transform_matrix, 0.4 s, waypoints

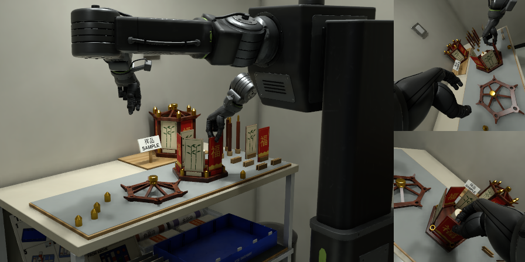R 457 -29 151, -8 13 -99, 96 26 -5, 0, tips 13 34 104, 18 47 104, 3 46 102, -8 34 55, -18 33 50. L 450 275 284, 0 -1 -100, -76 65 0, 43, tips 12 -11 104, 20 -67 105, 6 -67 105, -8 -34 55, -18 -33 50. Base. Camera -704 883 507, 79 -57 -22, -58 -81 0
right matrix: -0.251 0.964 -0.084 0.457 0.957 0.260 0.126 -0.029 0.143 -0.049 -0.989 0.151; gripper: 0.000; thumb: 0.013 0.034 0.104; index: 0.018 0.047 0.104; middle: 0.003 0.046 0.102; ring: -0.008 0.034 0.055; little: -0.018 0.033 0.050
left matrix: -0.654 -0.757 0.002 0.450 -0.757 0.654 -0.005 0.275 0.003 -0.005 -1.000 0.284; gripper: 0.043; thumb: 0.012 -0.011 0.104; index: 0.020 -0.067 0.105; middle: 0.006 -0.067 0.105; ring: -0.008 -0.034 0.055; little: -0.018 -0.033 0.050
base: 0.000 0.000 0.000

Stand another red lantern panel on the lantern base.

right matrix: -0.251 0.964 -0.084 0.457 0.958 0.260 0.125 -0.029 0.142 -0.049 -0.989 0.151; gripper: 0.005; thumb: 0.014 0.032 0.103; index: 0.017 0.049 0.104; middle: 0.004 0.049 0.102; ring: -0.008 0.034 0.056; little: -0.018 0.032 0.050
left thumb: 0.013 -0.012 0.104
